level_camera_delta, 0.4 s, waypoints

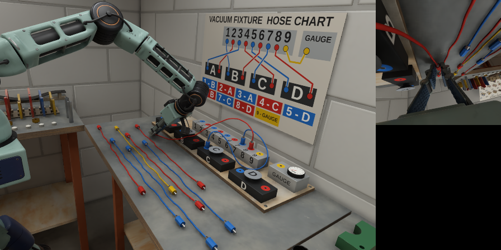R -109 405 965, -55 70 45, -63 0 -78, 14. Base. Camera 1287, 2 36 93, 100 -6 0

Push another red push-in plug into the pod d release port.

R567403435498476460486 B500500500
